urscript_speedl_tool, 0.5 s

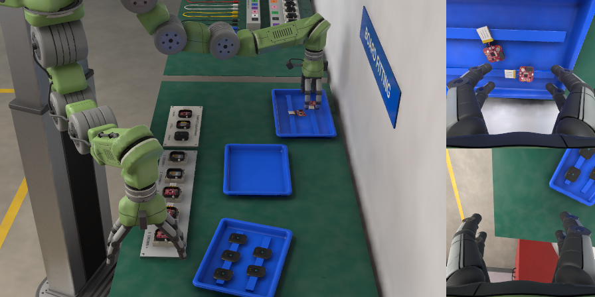R -161 895 964, 0 100 0, 99 0 13, 126, tips 18 -74 147, 18 74 147, -18 74 147, -18 -74 147. L 294 1044 1884, 0 100 -2, 1 2 100, 99, tips 18 59 146, 18 -56 146, -18 -56 146, -18 56 146. Base. Camera 1883, 0 55 83, 100 0 0

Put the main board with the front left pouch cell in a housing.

speedl(in_tool([0.000, 0.000, 0.000, 0.00, 0.00, 0.00]), a=5) # right
rq_move(0) # right
set_thumb([0.000, 0.000, 0.000]) # right
set_index([0.000, 0.000, 0.000]) # right
set_middle([0.000, 0.000, 0.000]) # right
set_ring([0.000, 0.000, 0.000]) # right
speedl(in_tool([-0.006, 0.034, 0.002, -0.03, -0.01, 0.00]), a=5) # left
rq_move(127) # left
set_thumb([0.000, -0.025, -0.001]) # left
set_index([0.000, 0.040, -0.029]) # left
set_middle([0.000, 0.039, -0.028]) # left
set_ring([0.000, -0.040, -0.029]) # left
set_base([0.000, 0.000, 0.000])
